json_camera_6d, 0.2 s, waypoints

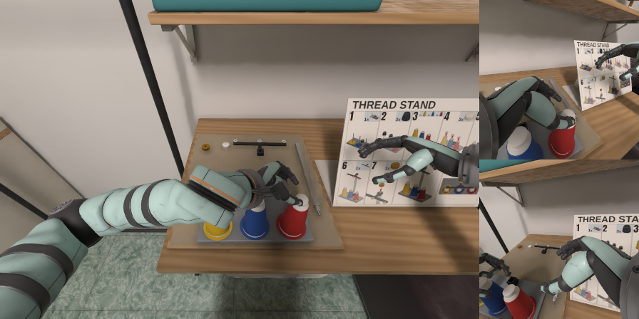R 256 10 367, -76 40 51, 11 -71 70, 60, tips 13 3 105, 18 75 105, 3 76 105. L 115 63 384, 77 50 40, -10 70 -70, 24, tips 13 -14 105, 11 -64 105, 5 -36 62. Base. Head 0 31. Camera 1272, 0 -70 -71
{"right": {"position": [0.256, 0.010, 0.367], "rotation": [-0.641, -0.587, -0.495, 0.106, -0.706, 0.700], "gripper": 0.060, "thumb": [0.013, 0.003, 0.105], "index": [0.018, 0.075, 0.105], "middle": [0.003, 0.076, 0.105]}, "left": {"position": [0.115, 0.063, 0.384], "rotation": [0.634, -0.501, -0.589, -0.098, 0.704, -0.704], "gripper": 0.024, "thumb": [0.013, -0.014, 0.105], "index": [0.011, -0.064, 0.105], "middle": [0.005, -0.036, 0.062]}, "base": [0.000, 0.000, 0.000], "head": [-0.001, 0.546]}

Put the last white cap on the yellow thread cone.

{"right": {"position": [0.256, 0.010, 0.366], "rotation": [-0.641, -0.587, -0.495, 0.106, -0.706, 0.700], "gripper": 0.060, "thumb": [0.013, 0.003, 0.104], "index": [0.018, 0.076, 0.106], "middle": [0.003, 0.076, 0.105]}, "left": {"position": [0.093, 0.041, 0.422], "rotation": [0.638, -0.531, -0.558, -0.033, 0.705, -0.708], "gripper": 0.025, "thumb": [0.013, -0.014, 0.105], "index": [0.012, -0.065, 0.105], "middle": [0.005, -0.036, 0.062]}, "base": [0.000, 0.000, 0.000], "head": [-0.001, 0.546]}
